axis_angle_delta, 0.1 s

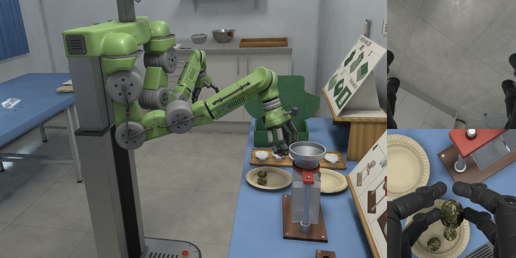R 604 -110 173, 35 -21 -91, -51 -86 0, 5, tips 18 -12 143, 18 9 143, -18 20 146, -18 -20 146. L 192 613 134, 9 33 -94, -84 -49 -25, 126, tips 18 74 147, 18 -74 147, -18 -74 147, -18 74 147. Base. Camera 551 -1264 706, -21 91 -37, 98 21 -5

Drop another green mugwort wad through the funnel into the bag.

right position: 1.1 -2.3 5.0; rotation: 0.14 0.29 0.95 3.2; gripper: 0.5; thumb: 0.0 0.0 0.0; index: 0.0 0.0 0.0; middle: 0.0 -1.3 -0.5; ring: 0.0 1.3 -0.5
left position: 0.0 0.0 0.0
base: 0.0 0.0 0.0
